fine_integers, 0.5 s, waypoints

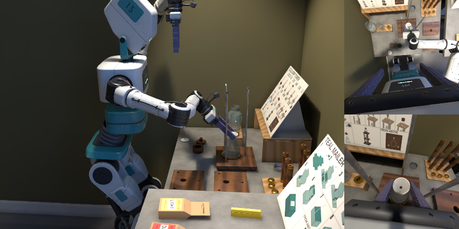R 569 -100 867, 71 -4 -71, -5 -100 0, 56. L 303 4 1278, 0 0 -100, 0 -100 0, 128. Base. Camera 373 -1701 1555, -6 94 -34, 100 5 -3
56860,-10020,86655,28836,-783,11978,5571,30272,388,127777,31405,13,17,12800,0,0,0

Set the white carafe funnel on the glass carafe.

56831,-9970,85670,28837,-777,11971,4933,30266,394,127781,31404,13,19,12800,-22,-2,1
